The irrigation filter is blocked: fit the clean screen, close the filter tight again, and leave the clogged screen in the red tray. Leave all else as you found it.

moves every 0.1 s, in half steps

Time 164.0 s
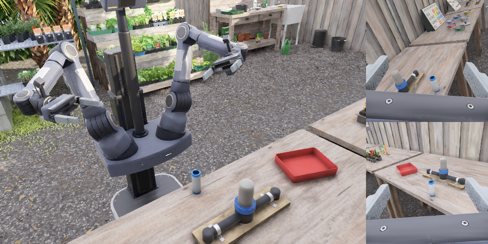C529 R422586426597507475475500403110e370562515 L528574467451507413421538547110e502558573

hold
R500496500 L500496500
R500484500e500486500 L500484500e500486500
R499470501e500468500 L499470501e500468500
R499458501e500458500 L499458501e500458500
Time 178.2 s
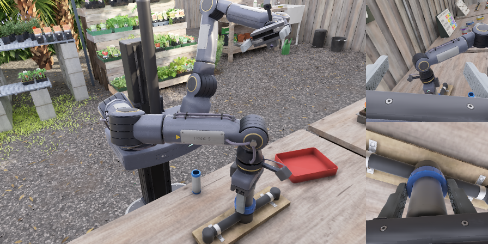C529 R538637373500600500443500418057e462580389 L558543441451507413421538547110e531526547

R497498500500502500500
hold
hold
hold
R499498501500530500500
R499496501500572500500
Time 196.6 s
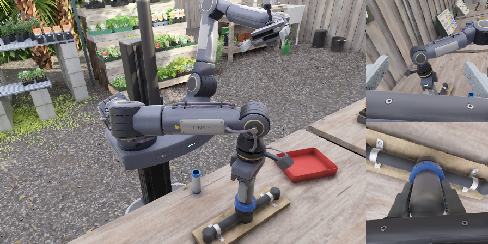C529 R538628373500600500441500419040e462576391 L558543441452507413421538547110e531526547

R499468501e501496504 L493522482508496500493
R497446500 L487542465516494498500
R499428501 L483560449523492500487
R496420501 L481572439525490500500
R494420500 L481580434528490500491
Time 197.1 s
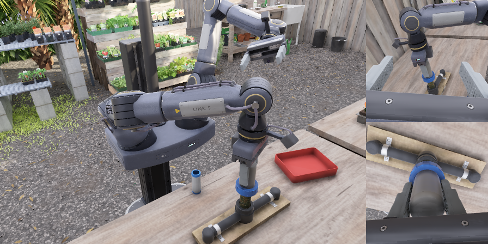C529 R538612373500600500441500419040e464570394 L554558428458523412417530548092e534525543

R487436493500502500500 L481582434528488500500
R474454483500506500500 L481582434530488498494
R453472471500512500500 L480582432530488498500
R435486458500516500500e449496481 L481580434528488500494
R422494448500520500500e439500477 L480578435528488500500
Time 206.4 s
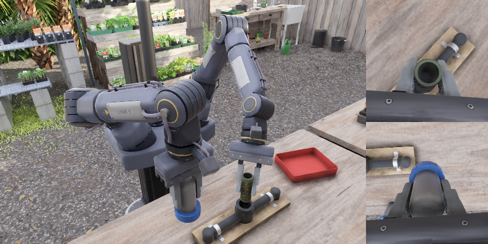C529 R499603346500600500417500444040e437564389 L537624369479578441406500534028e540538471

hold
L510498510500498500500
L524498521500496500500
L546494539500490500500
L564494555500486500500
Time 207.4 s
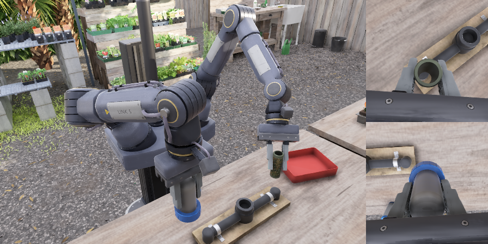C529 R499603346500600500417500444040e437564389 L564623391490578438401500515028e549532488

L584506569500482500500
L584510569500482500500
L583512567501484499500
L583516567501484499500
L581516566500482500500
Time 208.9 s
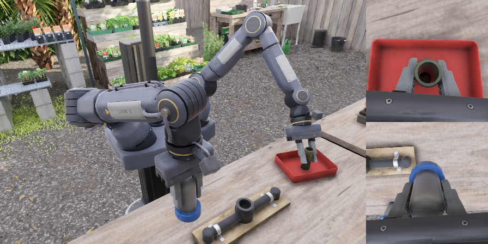C529 R499603346500600500417500444040e437564389 L605644422508578438401499486028e569540502

L500504500
L499502501
hold
hold
L499498501
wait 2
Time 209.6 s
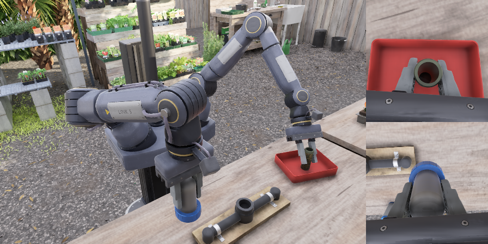C529 R499603346500600500417500444040e437564389 L605644422508578438401500486028e569540502

hold
L499498501500500500534
hold
hold
hold
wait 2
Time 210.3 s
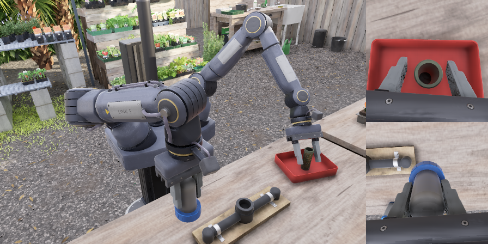C529 R499603346500600500417500444040e437564389 L605644422508578438401499486062e569540501

hold
hold
L499496504
L497486511
L496470521
L495444534
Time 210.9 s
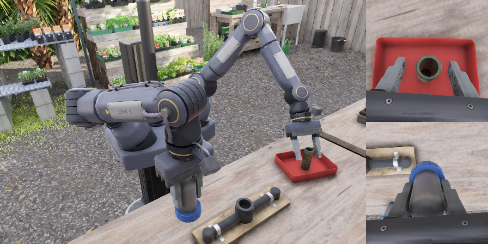C529 R499603346500600500417500444040e437564389 L605640425508578438401499486062e567538503

L488430541
L478434537
L465448524500504500500
L449464509500514500500
L429478495500524500503
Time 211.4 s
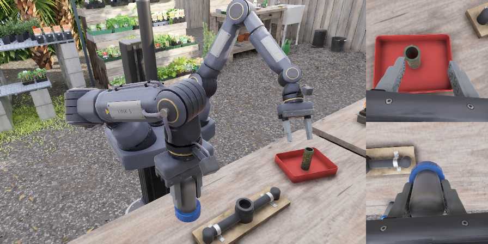C529 R499603346500600500417500444040e437564389 L598626432506578438400500491062e555529513

L409490481501530499500
L395496473501532499500
L392500470500532500500
L394500471500532500500
L391500471501534501500
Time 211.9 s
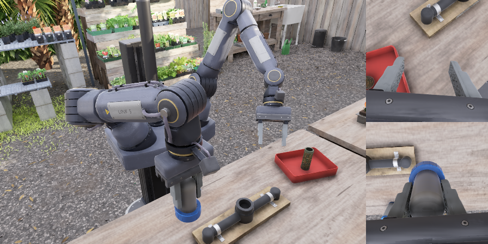C529 R499603346500600500417500444040e437564389 L568625424487578439403501522065e552527514

L391498471501532501500
L391500471500532500500
L394498471500532500503
L394500474500532500500
L392500473500532500504
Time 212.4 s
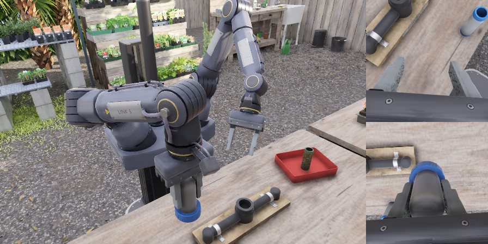C529 R499603346500600500417500444040e437564389 L539626416469579447414500550065e550527507

L394498474500532500500
L398498475499530501503
L406498478499528501500
L428498482500522500500
L449500489500514500500
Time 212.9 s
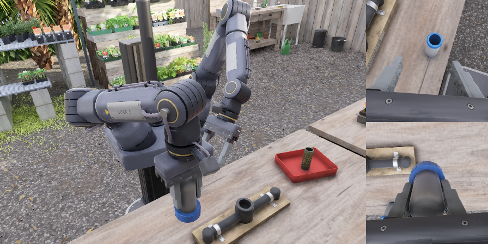C529 R499603346500600500417500444040e437564389 L515626410457579456429500570070e547528496

L470498493500508500500
L484498499
L492498500500502500500
hold
hold
hold
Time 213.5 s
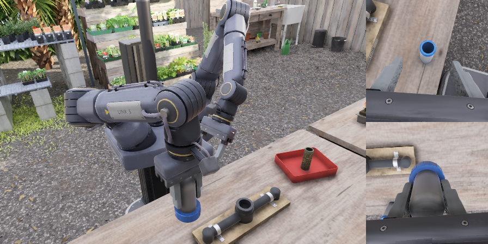C529 R499603346500600500417500444040e437564389 L512626409456579458431500572070e546528494

L494508497499500501496
L487520490499500501485
L479540482
L470554473500502500484
L466560472
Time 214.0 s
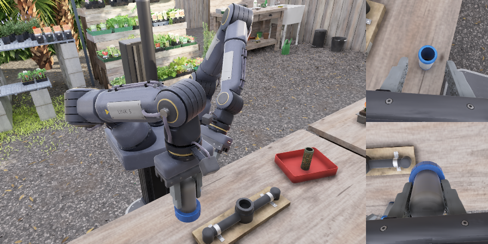C529 R499603346500600500417500444040e437564389 L507634405455579458431500573054e547533484

L469552475
L477536483
L486524489
L493512496
L496506499
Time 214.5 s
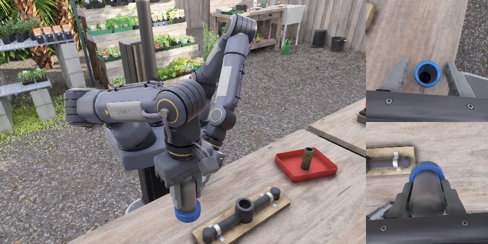C529 R499603346500600500417500444040e437564389 L502643400455579458431500573054e547539474

hold
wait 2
L500498503500500500460
L500498503500500500460
L501498501500500500460
hold
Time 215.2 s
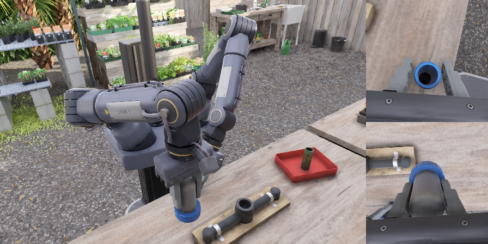C529 R499603346500600500417500444040e437564389 L502644400455579458431500573036e547539474

L500500503500500500470
hold
hold
hold
L500492503
L500480503
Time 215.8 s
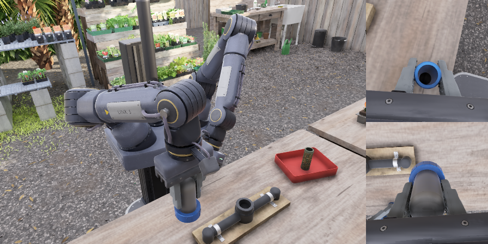C529 R499603346500600500417500444040e437564389 L502643400455579458431500573029e547539474

L501458499
L504434496
L515424487500496500500
L529430476500490500500e483478531
L546440461500482500500
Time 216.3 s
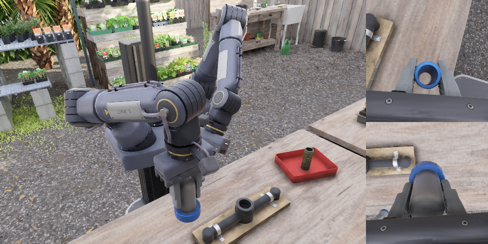C529 R499603346500600500417500444040e437564389 L507626396457579456428500569029e541531482

L562456449500474500500
L572466439499470499500
L577474433499468499500
L577484433500468500500
L580494433500470500500
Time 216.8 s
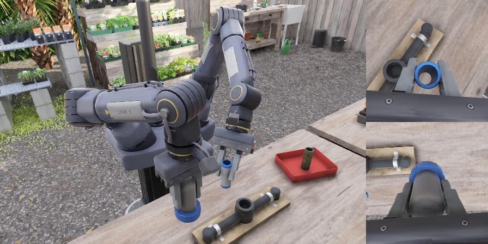C529 R499603346500600500417500444040e437564389 L524619380470579447413499549029e538532479

L570502443499474499500
L553510457499478499500
L534516474497484500500
L517522489
L508520497
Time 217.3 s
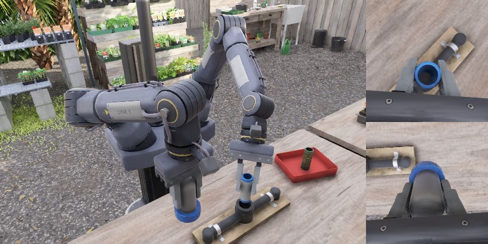C529 R499603346500600500417500444040e437564390 L537624369479579442406500533029e538537471

L501514501
hold
L500500503
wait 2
L500506503
L500514503
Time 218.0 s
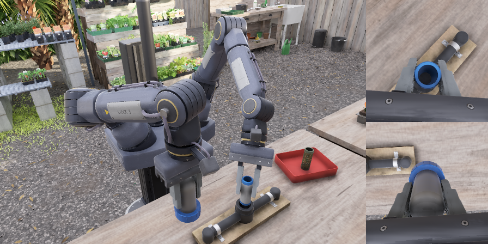C529 R499603346500600500417500444040e437564390 L537625369479579442406500534029e539538470

L500518503
L499518501
L499518501
L499522504
L500526503
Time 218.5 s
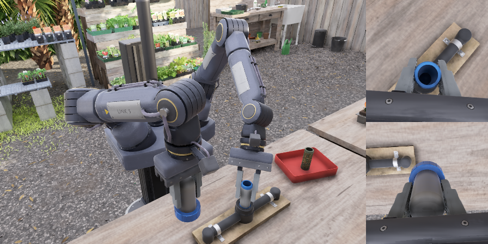C529 R499603346500600500417500444040e437564389 L537629369479578441406500533029e540540468

L500526503
L500518503
hold
hold
L500504503
L499498504
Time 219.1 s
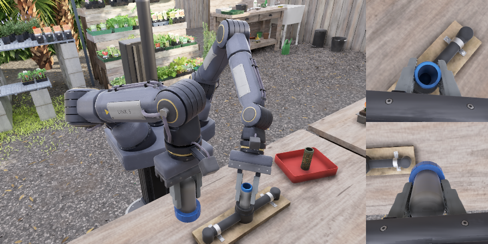C529 R499603346500600500417500444040e437564389 L537631369479578442406500533029e541541468

L499496504
hold
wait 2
L500496503500500500533
hold
hold
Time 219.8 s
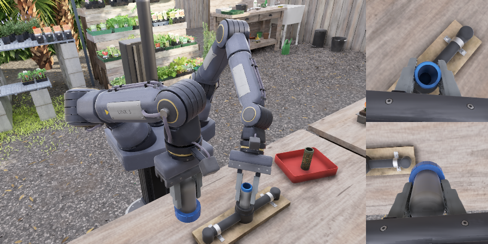C529 R499603346500600500417500444040e437564390 L537631369479579442406500534029e540540468

hold
hold
hold
L501498504
L502488510
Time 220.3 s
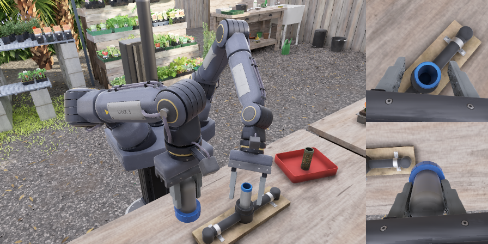C529 R499603346500600500417500444040e437564390 L537631369479579442406500534062e540540468

R501498504 L504474518
R511498511500498500500 L510452532
R524498521500494500500 L515434548
R546498536500488500500 L515428568
R566498550500482500500 L509434582
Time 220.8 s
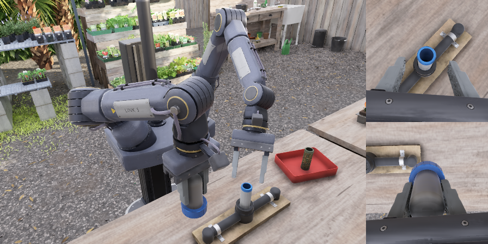C529 R504603350500600500420500440040e440564390 L540617379479579442406500533062e539532481

R580498559499480499500 L505450592
R587498563499478499500 L501462599
R587496563500478500500e571510513 L501470602
R587498563500478500500e577514516 L498472605
R577500556500480500500 L497474606
